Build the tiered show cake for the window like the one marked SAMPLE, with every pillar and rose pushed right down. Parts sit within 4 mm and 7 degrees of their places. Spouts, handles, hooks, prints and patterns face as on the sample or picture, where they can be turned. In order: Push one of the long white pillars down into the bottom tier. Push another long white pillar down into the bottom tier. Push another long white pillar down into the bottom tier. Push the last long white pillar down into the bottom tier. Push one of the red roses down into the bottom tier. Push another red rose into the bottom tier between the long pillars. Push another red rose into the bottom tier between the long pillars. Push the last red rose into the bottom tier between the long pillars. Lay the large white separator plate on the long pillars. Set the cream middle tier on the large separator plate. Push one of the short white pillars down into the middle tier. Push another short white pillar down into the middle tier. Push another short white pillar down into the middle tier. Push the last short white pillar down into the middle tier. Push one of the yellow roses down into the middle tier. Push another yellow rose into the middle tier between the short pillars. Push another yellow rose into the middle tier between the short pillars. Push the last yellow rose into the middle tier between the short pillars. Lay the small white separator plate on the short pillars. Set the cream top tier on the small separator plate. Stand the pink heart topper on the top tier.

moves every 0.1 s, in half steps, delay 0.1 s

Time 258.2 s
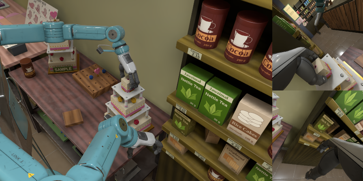C543 R513682369500600500596500530080t515499625i521594626m504594625e467613294 L498671451501600500436501577055t515489624i524418625m507418625e415629485

L500490500
L500474500
L498450504
L495426509
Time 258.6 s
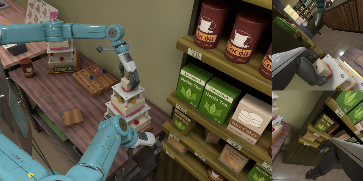C543 R513682369500600500596500530080t515499625i521594626m504594625e467613294 L498668451501600500436501577056t515489624i524418625m507417625e415627486

L485428530500498500500e488462528
L466460559e468482551
L454498582500496500500e450504562
L450520589500496500500
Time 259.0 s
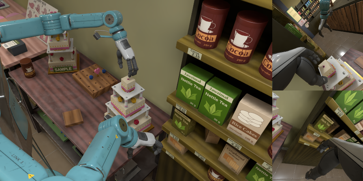C543 R513682368500600500596500530080t515499625i521594626m504594625e467613294 L494656458501600500435501576057t515489624i524418625m507417625e412622492

L449528591499496502500
L450530589499496502500
L450530589
L449530591500496500500
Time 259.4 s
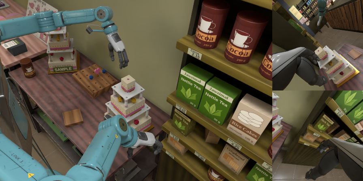C543 R513682368500600500596500530080t515499625i521594626m504594625e467613294 L483661477501600499433501574057t515489624i524418625m507417625e400626503

L449530591
L450528589501496503500e452506529
L450530589501496503500e453502526
L450530589499496502500
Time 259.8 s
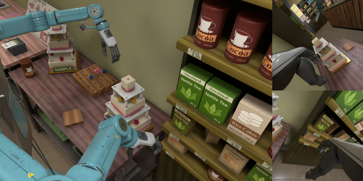C543 R513682369500600500596500530080t515499625i521594626m504594625e467613294 L473667496501600500431501572057t515489624i524418625m507417625e388629511

L450530589500496500500
L450528589502496501500
L450530589502496501500
L450528589500496500500
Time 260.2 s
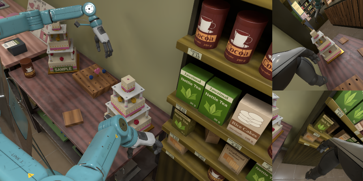C543 R513682369500600500596500530080t515499625i521594626m504594625e467613294 L462674516501600500429501570057t515489624i524418625m507417625e380631514

L450530589500496500500
L451528587501496503500
L458524573
L472516551500498500500
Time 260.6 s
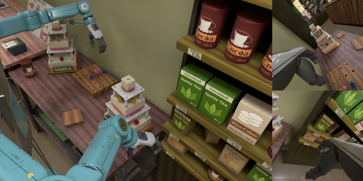C543 R513682369500600500596500530080t515499625i521594626m504594625e467613294 L451680535500600499427500568057t515489624i524418625m507417625e377631515

L483510529
hold
hold
hold
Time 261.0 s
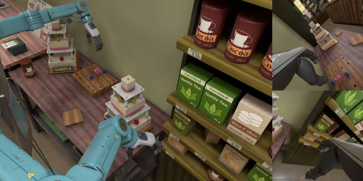C543 R513682369500600500596500530080t515499625i521594626m504594625e467613294 L447682542500600499426501568057t515489624i524418625m507417625e380631514

hold
R500504500e499512497 L502506501
R502516501e498538495 L502518501e502522501
R502534501e499564493 L502534501e498548504
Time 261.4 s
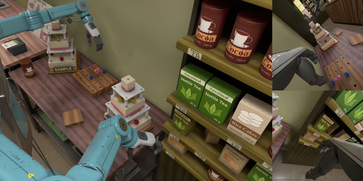C543 R513682369500600500595500530080t515499625i521594626m504594625e467614294 L447683542500600499426501568057t515489624i524418625m507417625e380631514

R500546500499500502500e499578493 L500546500499500502500e497566505
R500556500e499584493 L500556500e498574504
R500556500e500576496 L502556501e498570504
R501548498e500566496 L500548500e496566504
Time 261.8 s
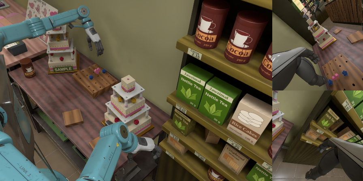C543 R513692369499600500595501530080t515499625i521594626m504594625e468629293 L447692542499600499426500568057t515489624i524418625m507417625e380644515

R501540498e500558496 L499540502e494560508
R500540500e502558496 L500540500e494560508
R499542502e502558496 L500542500e495562506
R500542500e502558496 L500542500e497562505
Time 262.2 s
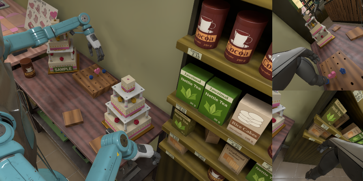C543 R513703368499600500595501530080t515499625i521594626m504594625e468646292 L447703542499600499426500568057t515489624i524418625m507417625e378661517

R500540500e502558496 L500540500e497562505
R500534500e500558496 L500534500e496560507
R499520502501500498500e500548496 L500520500501500498500e497550505
Re497528496 L498504499e497528501
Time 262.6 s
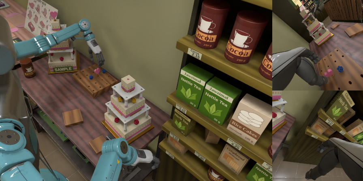C543 R513710369499600500595501530080t515499625i521594626m504594625e468655291 L447711542499600499426500568057t515489624i524418625m507417625e378670518

hold
hold
hold
R500502500
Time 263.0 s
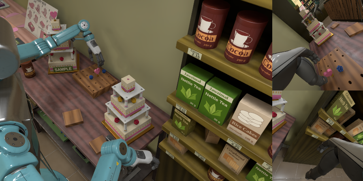C543 R513711369500600500595500530080t515499625i521594626m504594625e468658291 L447711542500600500426500568057t515489624i524418625m507417625e377674518

E504496
E524479
E552454
E576433
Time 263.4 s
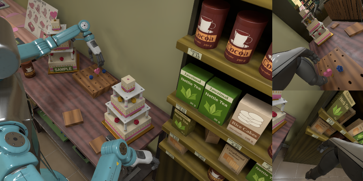C543 R513711369500600500595500530080t515499625i521594626m504594625e468658291 L447711542500600500426500568057t515489624i524418625m507417625e377674518

E582428
E565443
hold
hold
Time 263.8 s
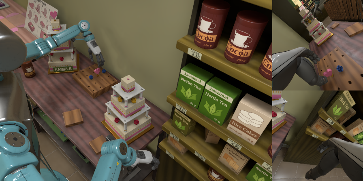C543 R513711369500600500596500530080t515499625i521594626m504594625e468658291 L447711542500600500426500568057t515489624i524418625m507417625e378674518

hold
hold
hold
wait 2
L500516500t500493500i499506500m500506500
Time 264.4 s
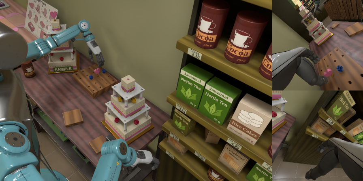C543 R513711369500600500596500530080t515499625i521594626m504594625e468658291 L447711542500600500426500568057t515489624i524418625m507417625e378674518

L500530500t500488500i499511500m500511500
L502538499t500487500i500512500m500512500
L502536499t500493500i500507500
L500522500i500501500m499502500
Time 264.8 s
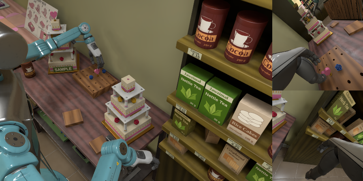C543 R513711369500600500596500530080t515499625i521594626m504594625e468658291 L447716542500600500426500568038t515480624i524427625m507427625e378676517

Lt500501500i500502500m500502500
L500500500t500497500i500504500m500503500
Lt500497499i500502499m500503499
Lt500498500i500502500m500502500
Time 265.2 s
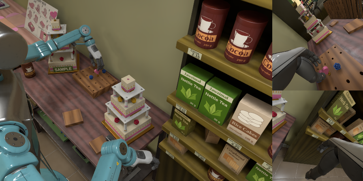C543 R513711369500600500596500530080t515499625i521594626m504594625e468658291 L447719542500600500426500568032t515477624i524430625m507431625e378676517

L500502500t500498500i500501500m500501500
L501514502t500500501i500500501
L503528503501498502500t500497500m500502500
L503534503t500499500i500501500m499500500
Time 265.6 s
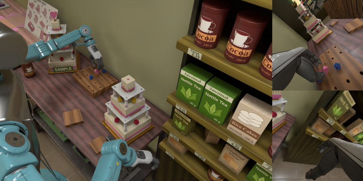C543 R513711369500600500596500530080t515499625i521594626m504594625e468658291 L447721542500600500426500567027t515475625i524432626m507433625e379677516

L501532502i500501500m500499500
L500520500m500499500
L500508500
hold
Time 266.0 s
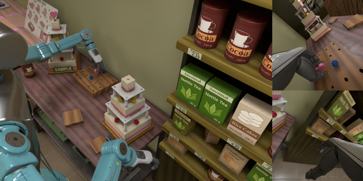C543 R513711369500600500596500530080t515499625i521594626m504594625e468658291 L448726542500600500426500567026t515473624i524433626m506432625e379678515

hold
Lt500497500i500504500m500503500
Lt500495500i500506500m500505500
Li500506500m500505500
Lt500496500i500506500m500505500
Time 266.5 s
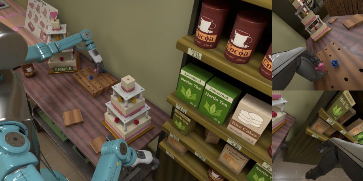C543 R513711369500600500596500530080t515499625i521594626m504594625e468658291 L448726543500600500426499567021t515471624i524436626m506435625e379678515

Lt500496500i500506500m500505500
Lt500496500i500506500m500505500
Lt500496500i500507500m500505500
Lt499496500i500507500m500505500
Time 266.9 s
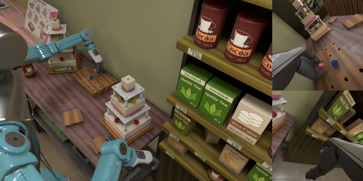C543 R513711369500600500596500530080t515499625i521594626m504594625e468658291 L448726543500600500426499567009t516466624i524443626m506441625e379678515

Lt499500500i500502499m500503500
Lt500492497i499505497m500503498
Lt502483494i498507496m499506496
Lt503476491i497510496m499508495
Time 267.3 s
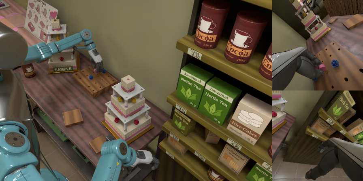C543 R513711369500600500596500530080t515499625i521594626m504594625e468658291 L448726543500600500426499567006t515466625i524446625m507444625e379678515

Lt503478492
Li497511496
L500498500m500509496
L500484500
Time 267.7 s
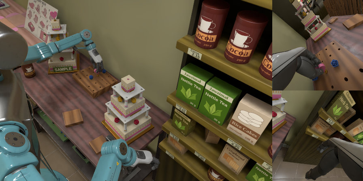C543 R513711369500600500596500530080t515499625i521594626m504594625e468658291 L448726543500600500426499567004t515464624i524446626m506444625e379678515

L500464500
L503444497500498500500
L507432489500496500500
L517430467500486500500
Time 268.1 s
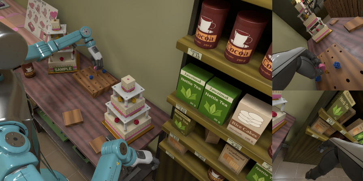C543 R513711369500600500596500530080t515499625i521594626m504594625e468658291 L448719542500600500425500566004t515464624i524446626m507444625e378677516

L530436446500476500500
L540444430500468500500
L542446423499464498500
L543448420497464500500
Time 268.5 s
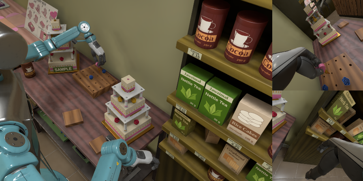C543 R513711369500600500596500530080t515499625i521594626m504594625e468658291 L454706532500600501416499554004t515464624i524446626m507444625e375677517

L545448420497464500500
L545448420500464500500
L544448422500464500500
L544448419499464498500
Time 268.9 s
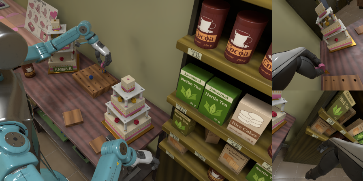C543 R513711369500600500596500530080t515499625i521594626m504594625e468658291 L463694515500600501405499530004t515464624i524446626m507444625e379679515

L545448420499464498500
L544446422499464498500
L544446422499464498500
L544448419500462500500
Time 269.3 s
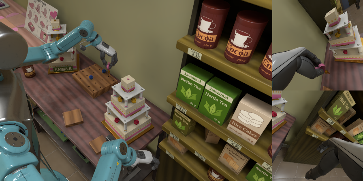C543 R513711369500600500596500530080t515499625i521594626m504594625e468658291 L472683498500600500400500504004t515464624i524446626m507444625e391677512

L544448422498464501500
L541452427500468500500e574458461
L536458436500470500500e559448471
R500500500 L526468453500478500500e538450484
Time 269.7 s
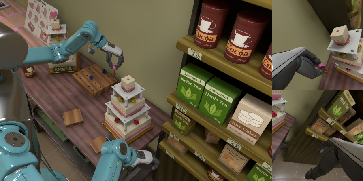C543 R513711369500600500596500530080t515499625i521594626m504594625e468658291 L481672482500600500402500478004t515464624i524446626m507444625e408670503

L517480470500486500500e522460495
L507492486499494498500e508478501
L502498496
hold
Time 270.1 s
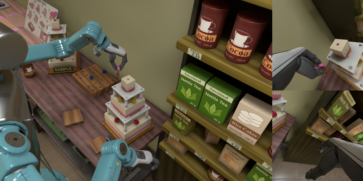C543 R513711369500600500595500530080t515499625i521594626m504594625e468658291 L485668475500600500406500467004t515464624i524446626m507444625e414661501

Lt504480492
L500500500
R500490500e494500499 L500488500e501496492
R499472498e490494501 L497472500e500484482
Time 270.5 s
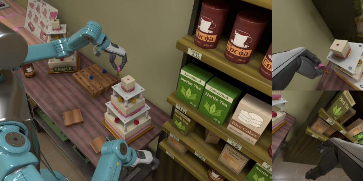C543 R513711369500600500595500530080t515499625i521594626m504594625e468658291 L485667475500600500406500467004t516464624i524446626m507444625e414661501

R499456498502500499500e486486502 L496456498502500499500e498470478
R500446500e487482503 L497446500e498460478
R500448500e488480505 L500446500e499458477
R500454500e491478505 L500454500e496460480
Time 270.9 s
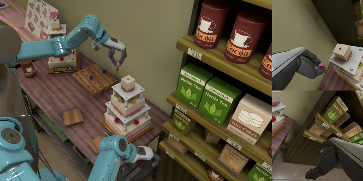C543 R513702368501600501595499530080t515499625i521594626m504594625e465656291 L485659474501600500406501467004t516464624i524446626m507444625e414656497

R500460500e491478505 L502462499e493462482
R498460501e491478508 L501462502e493462482
R500462500e489482509 L501462502e495462481
R500468500e488486510 L502468499e493468480
